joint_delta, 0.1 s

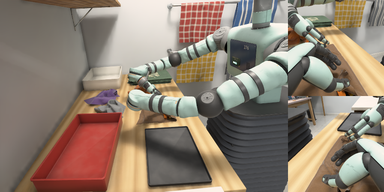R joints 62 38 -47 60 161 -129 4, 452 -160 841, -74 -4 -67, -1 100 -5, 31, tips 13 17 104, 18 61 105, 3 61 105. L joints 68 16 -46 47 148 -114 -1, 454 -17 841, -74 -4 -67, -1 100 -6, 31, tips 13 -18 104, 18 -61 105, 4 -61 105. Torso joints 211. Base. Camera 585 715 1258, -4 -90 -43, -100 6 -5

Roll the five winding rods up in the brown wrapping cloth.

R500507508515486509496499t500499500i500500500m500501501 L502507500514489507500501t500500500i500500500m500500500 B500500500
